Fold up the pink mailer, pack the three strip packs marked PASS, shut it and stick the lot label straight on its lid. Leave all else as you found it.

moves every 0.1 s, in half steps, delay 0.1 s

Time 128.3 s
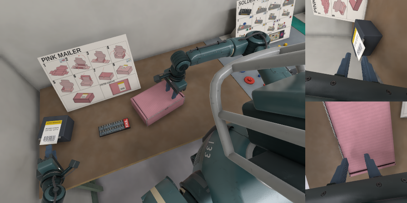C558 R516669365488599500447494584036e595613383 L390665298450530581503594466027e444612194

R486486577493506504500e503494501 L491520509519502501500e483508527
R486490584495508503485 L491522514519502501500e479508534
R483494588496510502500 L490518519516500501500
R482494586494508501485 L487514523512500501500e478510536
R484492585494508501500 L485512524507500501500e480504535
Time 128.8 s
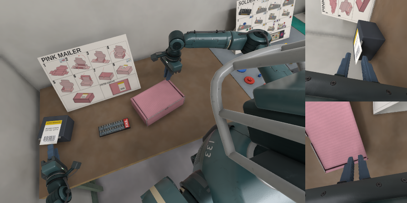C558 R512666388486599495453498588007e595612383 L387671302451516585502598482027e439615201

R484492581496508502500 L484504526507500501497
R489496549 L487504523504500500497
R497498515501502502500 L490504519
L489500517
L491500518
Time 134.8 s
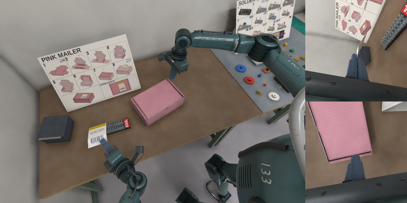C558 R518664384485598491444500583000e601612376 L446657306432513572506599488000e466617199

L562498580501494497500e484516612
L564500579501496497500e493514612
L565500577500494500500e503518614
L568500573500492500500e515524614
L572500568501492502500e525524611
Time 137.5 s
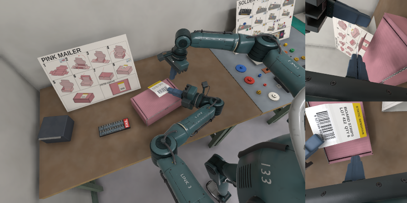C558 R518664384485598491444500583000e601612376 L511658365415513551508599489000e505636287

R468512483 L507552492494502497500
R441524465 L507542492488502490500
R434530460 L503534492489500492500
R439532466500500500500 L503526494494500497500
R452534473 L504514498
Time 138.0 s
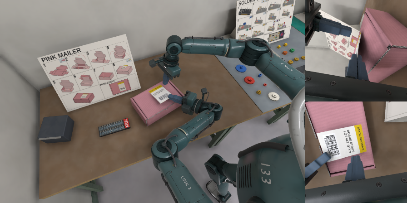C558 R508669378486598490444500583000e591615373 L512670362416519551512598483000e506642285

R464532478
R479528486 L500500500
R493524495
R497518499
R498518501
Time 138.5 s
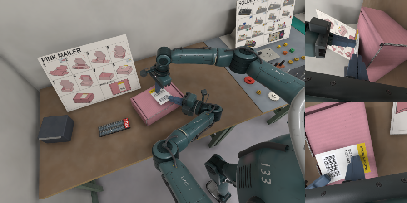C558 R500677373486598490444500583000e582619368 L513672362416520551512597481000e507643285

hold
hold
hold
L502498499499500498512
L502496499500500500514
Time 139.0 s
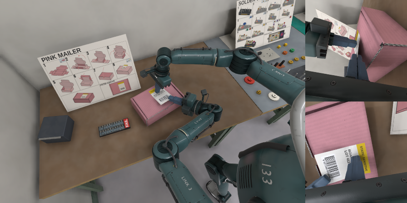C558 R500677373485598491444500583000e582619367 L513672362416520551512598482000e506643285

L503494494500500500500
L507496487499500498500
L501494477495502494500
L486492469490506489500
L464490467487514484500
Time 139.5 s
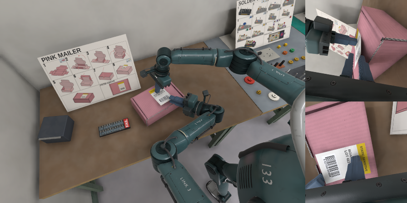C558 R500677373485598491444500583000e582619367 L514671359417523551514597480014e504642284

R499514498499498498514 L447490467486524478504e405470439
R502502495e505492502 L430488469487530475500
R505488493498500501535 L419488470486532473512
R508480489 L414486469486530473500
R511480483500500500539 L414482466486524473517
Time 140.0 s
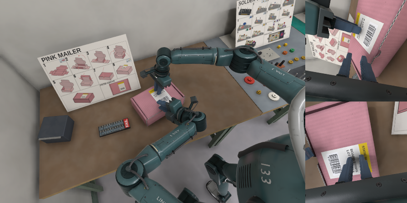C558 R500676372486599490444500583021e583618368 L498667350438545564527589463027e479634264

R513490482 L413482464481516476500
R513500482500500500533 L410484462478508480527e463448420
R510508485 L410484462477504483500
R507512492 L410482462477502483529
R502516495 L407484461475500482500
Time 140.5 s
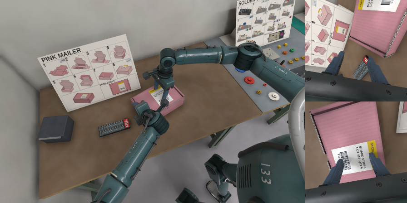C558 R503674368486599490444500583066e586617370 L474662340458567561537574444061e465621239

R501520497 L407484461473498483530
R500520500 L410482462475500482500
R501518502 L418482464477500483500
R501520502 L450492479486500491500
R503514501499500498503 L484502495
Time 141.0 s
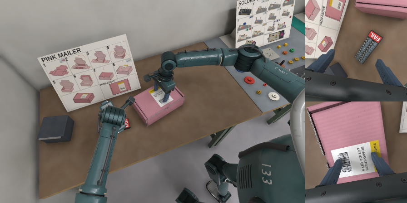C558 R504677367485598491444499583071e587619370 L449656329471585544548552430100e463613231

R514490504
R530462509500504500505 L498502501
R548448513502506504500
R566456515505508504506e572474530
R578470520505510506500e590474530
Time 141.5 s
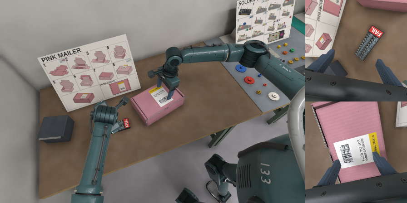C558 R510671368484598493446497584078e594616374 L446656328472586542549550429100e463613231

R585476523507510505505e593484523
R587478524507510505500e594492516
R588480522507510505505e598492510
R588480522508510507500
R588478522508510507506
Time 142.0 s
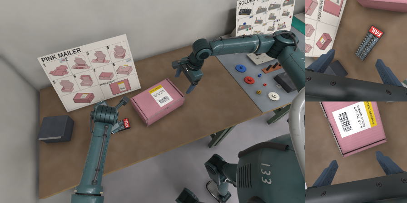C558 R533664374477597502455488589094e621611379 L446656328472586542549550429100e463613231

R587478524507510505500
R581480521507510505500
R548488513504506503500
L500500500
R500502500
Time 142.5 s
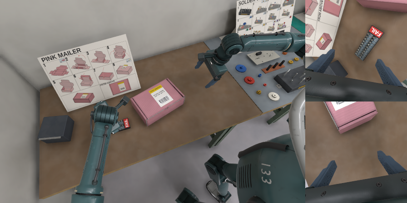C558 R554658380472595511464479591100e644610376 L447656328472586542548550429100e463613231

hold
hold
hold
hold
hold
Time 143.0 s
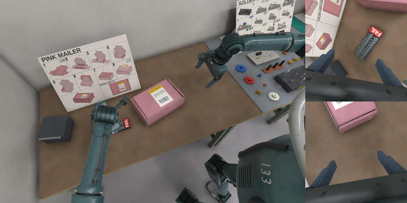C558 R554658380473596510464480591100e644610376 L446656328472586542549550429100e463613231

hold
hold
hold
hold
hold
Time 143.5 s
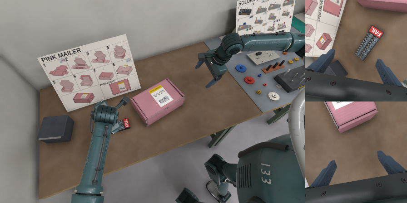C558 R554658380473596510464480591100e644610376 L446656328472586542549550429100e463613231

done
